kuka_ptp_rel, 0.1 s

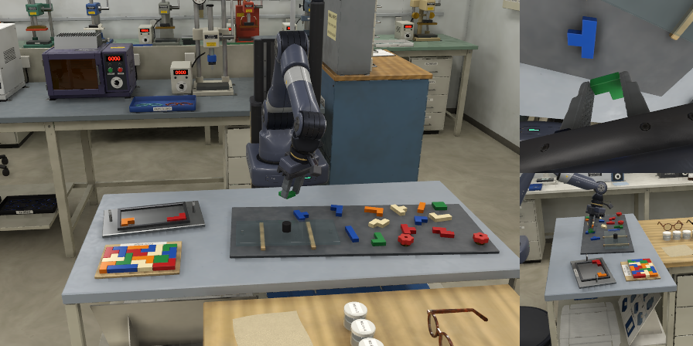R joints -1 46 66 -10 83 -32, 548 -31 87, -25 -17 -95, 57 -82 0, 35. Torso joints 424. Base. Camera 1923 -259 716, -92 9 -38, 10 99 0

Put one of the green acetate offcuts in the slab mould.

PTP_REL {A1 4.20, A2 0.17, A3 -0.33, A4 1.69, A5 0.79, A6 5.20}
GRIP(29.7)
